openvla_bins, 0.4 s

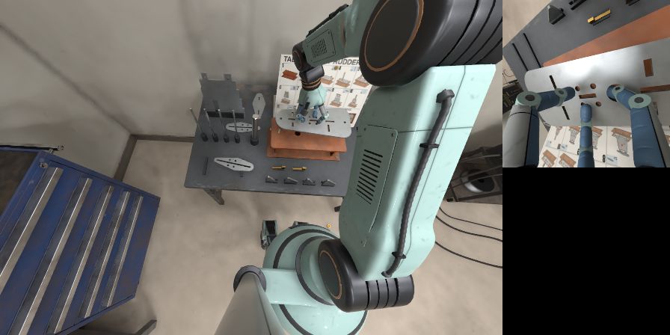R 251 -199 674, 35 50 79, -52 -60 61, 35, tips 0 -27 143, 29 22 149, -12 7 140. Base. Camera 1501, 0 -37 -93

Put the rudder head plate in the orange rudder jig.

129 129 131 128 127 129 36 128 128 128 128 128 128 128 128 128 128 128 128
